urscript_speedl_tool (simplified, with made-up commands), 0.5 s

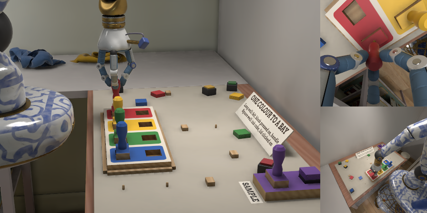R -120 382 1286, 0 100 0, -86 0 -51, 19, tips 0 -17 146, 16 9 146, -15 9 146. Base. Camera 507, 0 33 94, 100 0 0

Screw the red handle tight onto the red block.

speedl(in_tool([0.002, -0.001, 0.009, 0.00, 0.00, -0.02]), a=5)
rq_move(247)
set_thumb([0.000, -0.005, 0.003])
set_index([0.007, 0.004, 0.005])
set_middle([-0.008, 0.004, 0.004])
set_base([0.000, 0.000, 0.000])
